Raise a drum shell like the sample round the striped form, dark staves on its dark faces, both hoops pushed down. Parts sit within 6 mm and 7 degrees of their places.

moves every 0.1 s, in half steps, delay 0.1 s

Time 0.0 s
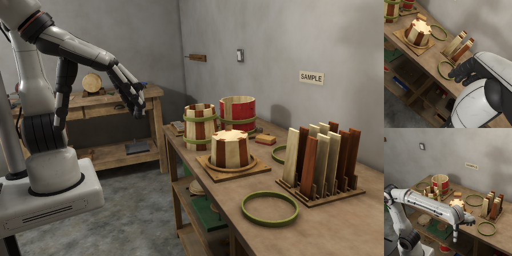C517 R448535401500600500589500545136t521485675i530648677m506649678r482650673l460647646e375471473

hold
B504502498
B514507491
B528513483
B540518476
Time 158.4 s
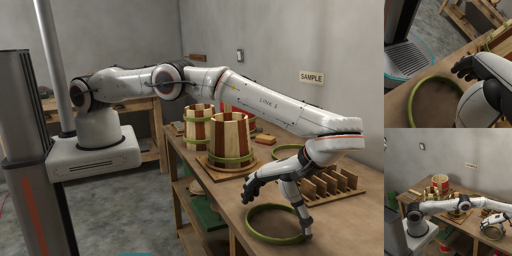C517 R549615412498600503440496580136t521470666i530662669m506662670r482663664l460660636e489523440

R498522496t501499501i500501500m500501500
R500512500t500498500
hold
hold
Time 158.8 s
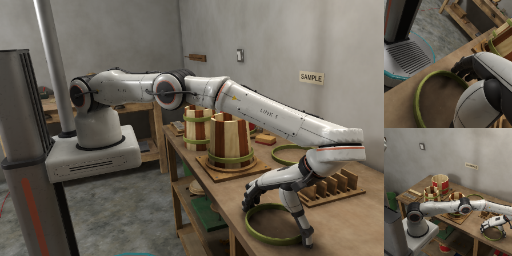C517 R549619411498600503440497580136t522470668i530662669m506663670r482663664l460660637e489529439

hold
Rt500506503i500493504m500494504r500495504l500495504
Rt500512507i500487508m500488507r500489507l500490508
Rt500507504i500497502m500499500r500493504l500494505
Rt500508502i500496501m500497500r500495503l500496503
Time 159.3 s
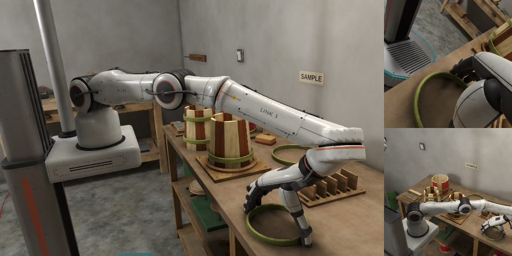C517 R549619411499600502440497580136t521475671i530656674m506657674r482656669l460653642e489529439

Rt500515503i499491502m500497500r500496502l500497502
Rt500520505i499489503m500494502
Ri500490502
hold
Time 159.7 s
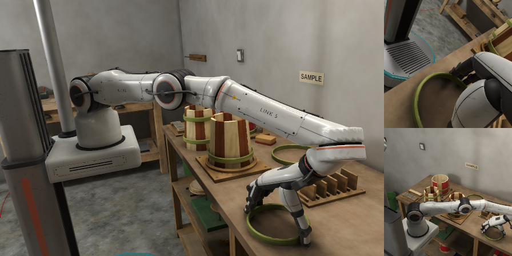C517 R549618411498600503440497580136t521477671i530655674m506655674r483652671l460649645e489529439

Rr500498501
Ri499491502m500495501
hold
Rt500515503i498490503m500493501r500495501
hold
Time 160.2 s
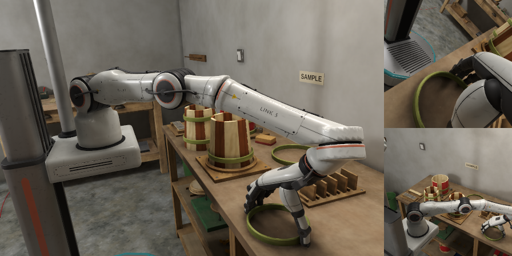C517 R549618411499600502440498580136t522480672i531655673m505657673r482653671l460649645e489529439

R494496504
R494484504
R496460504t498514503i499489504m501493502r501496501
R498428506
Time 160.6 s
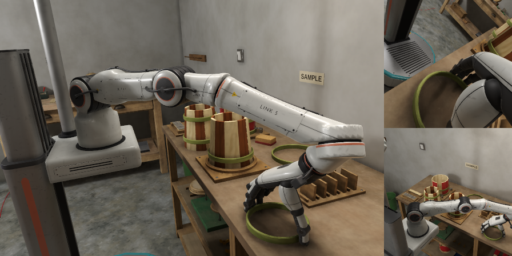C517 R549616411499600502440497580136t523480673i530656673m505657673r482652671l460649645e489527439

R495412516500496500500t496513503i499488504
R491412530500492500500
R488422546500488500500
R488434554500486502500
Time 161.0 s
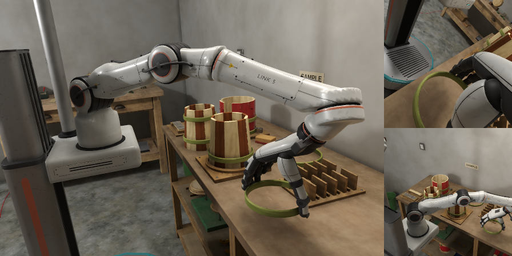C517 R548599415499600502436498577136t522480672i530655673m505657673r482652671l460649645e488512442

R486438562500484502500
R486436572500480500500
R483430577500478500500
R483428583500478502500
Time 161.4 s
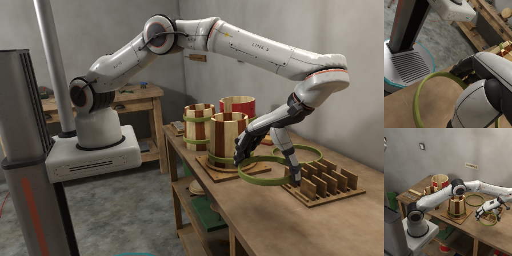C517 R546585429500600500426500568136t521480672i530655673m505657673r482652671l460649645e485494451

R483430587500478502500
R481436591502478502500
R481444593502478502500
R481452597502478502500t497513502m502493501r502495501
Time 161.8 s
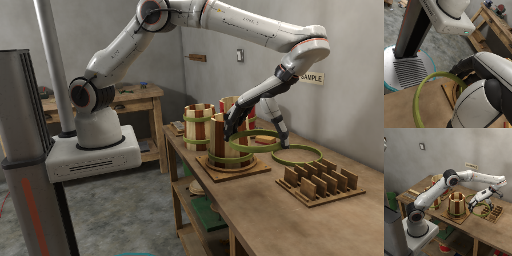C517 R543570448500600500416500554136t521480672i530655673m505657673r482652671l460649645e480479464

R481462603502480502500
R480472605502482502500
R480482607502482502500
R478490607502484504500
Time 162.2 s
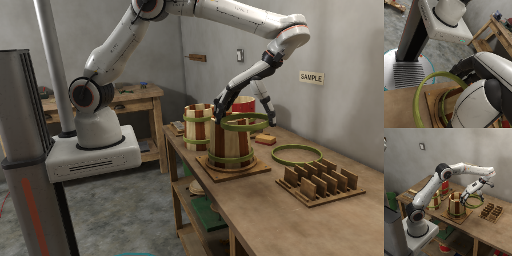C517 R539563471500600499409500541136t521480672i531656673m506657673r483653671l460649645e474470476

R478496609502484504500
R480500609502484502500
R483502603504484502500
R483502591504488502500
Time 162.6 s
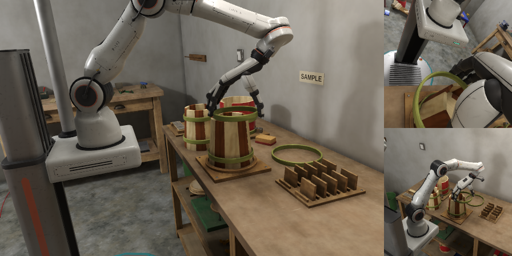C517 R535562495499600499404499529136t521481672i531656673m506657673r483653671l460649645e471467486

R486502574502490502500
R488500550502494502500t497511502i498488504
R493500526
R498500508502498500500
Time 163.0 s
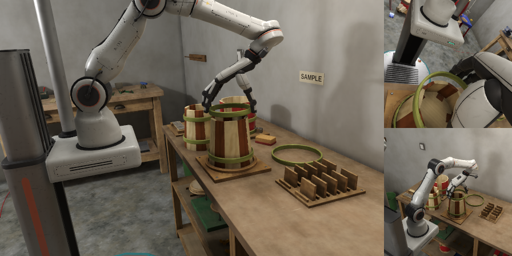C517 R532563509497600499403498523136t521480672i531656673m506657673r483653671l460649645e471467493

hold
R498498500502500500500
R498498498
R498506498500500500500
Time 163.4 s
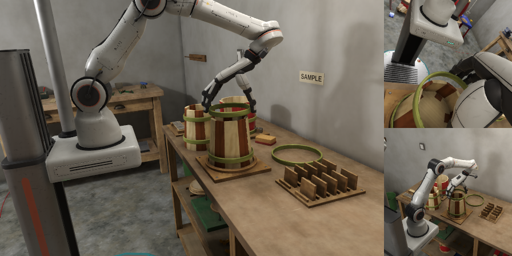C517 R532563510497600500402497522136t521480672i531656673m506657673r483653671l460649645e471467494

R496518498496500500500
R494528500494500502500
R494532500
R496538500
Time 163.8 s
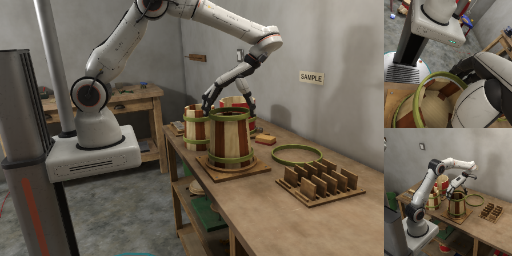C517 R532568509496600497403497522136t521480672i531656673m506657673r483653671l460649645e472468494

R498542498
R498540498t498510502i497487504m500492502r501493502
R498532500
R498526500
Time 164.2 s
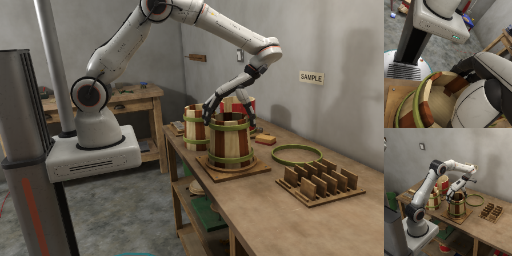C517 R531577509496600497403497522136t521480672i530655673m506657673r483653671l460649645e475471495

R498520500
R500514498
R500514500t497511502i498488503
R500516500
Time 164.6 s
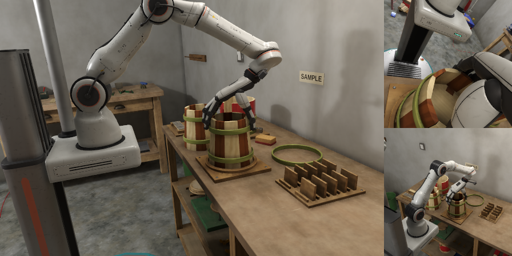C517 R531580509496600498402497522136t522480672i530656673m506657673r482652671l460649645e476472495

hold
Rt500516503i500490503m500494501r500498501
hold
hold
R496508500t499507502i499494503m500496501r500497501
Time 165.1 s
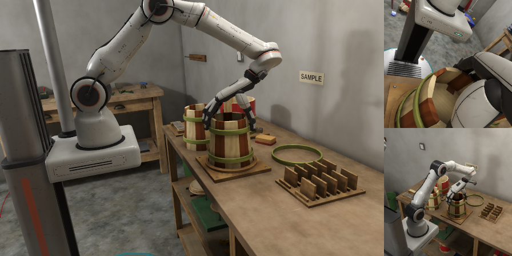C517 R532581509497600498402497522136t522481673i531657672m506658673r482654671l460649645e476472495

R496504500t499499500i499499501m500499501r500499500
R496500500t499498499i499500500m500500499r500500499l500501499
R498496500t500499499i500500499m500501499r500501499l500502499
R498482500t500499498i500501498m500502498r500502498l500504498
R498464500t500498498i500502498m500503498r500503498
R498430498t499491495i500509494m500508494r500512491l500510492
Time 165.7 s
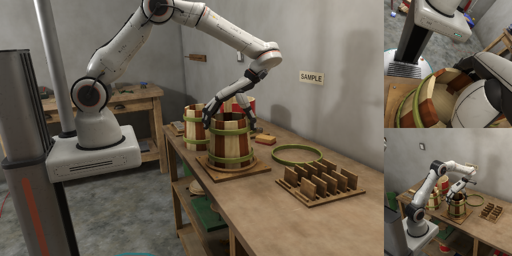C517 R531579509496600498402497522136t523478671i530658671m506660672r482655670l461649644e476472495

R500400496t500488494i500509494m500508494r500513491l499514489
R502388486500500498500t502490494
R505390474502500498500t498495497
R507400466502502498500t499498498
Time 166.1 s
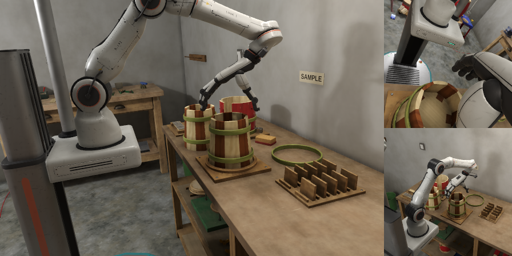C517 R532560508498600498402498522136t523467665i530667665m506668666r482668661l460664633e470466494

R509412464502502498500t498499499
R507436472502500498500
R503462484
R500484492
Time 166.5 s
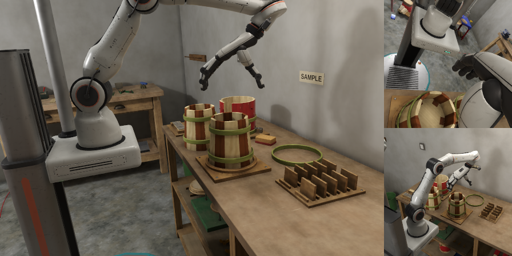C517 R534541502500600501403500522136t520465663i530668664m506668665r482669660l460665632e466463490

hold
hold
hold
hold
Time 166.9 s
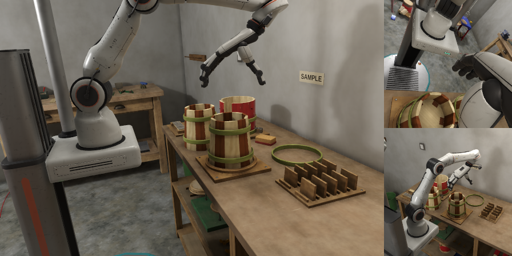C517 R534539501500600500403500522136t520465663i530668664m506668665r482669660l460665632e466463490

hold
R498498498
hold
hold
R496500498
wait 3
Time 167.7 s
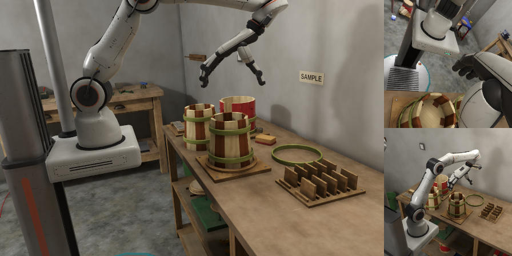C517 R534539501500600500403500522136t520465663i530668664m506668665r482669660l460665632e466463490

hold
hold
hold
hold
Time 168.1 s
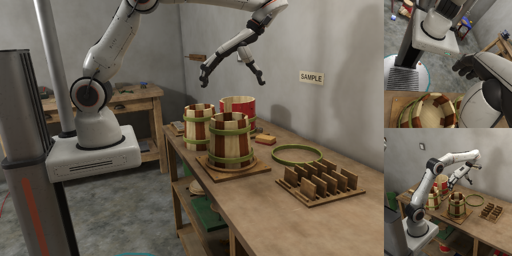C517 R534539501500600500403500522136t520465663i530668664m506668665r482669660l460665632e466463490

hold
hold
hold
hold
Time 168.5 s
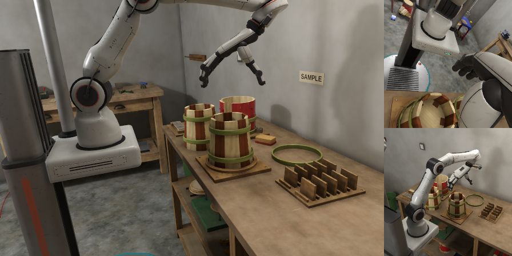C517 R534539501500600500403500522136t520465663i530668664m506668665r482669660l460665632e466463490

done
